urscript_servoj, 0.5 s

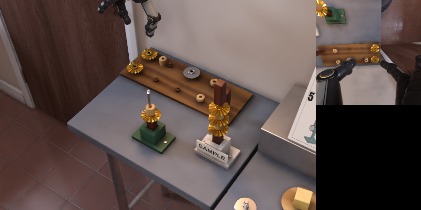R joints 8 58 6 102 -13 21 -83, 698 -42 1087, -1 0 -100, -1 100 0, 67, tips 0 -46 176, 30 124 157, 0 44 178, -30 124 157. Torso joints 915. Camera -74 -903 1952, 48 50 -73, 68 -73 -6
servoj([0.1437, 1.0128, 0.0967, 1.7889, -0.2247, 0.3591, -1.4570])
rq_move(142)
set_thumb([0.000, -0.046, 0.176])
set_index([0.030, 0.124, 0.157])
set_middle([0.000, 0.044, 0.178])
set_ring([-0.030, 0.124, 0.157])
set_torso([0.915])

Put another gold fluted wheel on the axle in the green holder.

servoj([0.0533, 1.2222, 0.0669, 1.6728, -0.2307, 0.2565, -1.3843])
rq_move(141)
set_thumb([0.000, -0.047, 0.176])
set_middle([0.000, 0.045, 0.178])
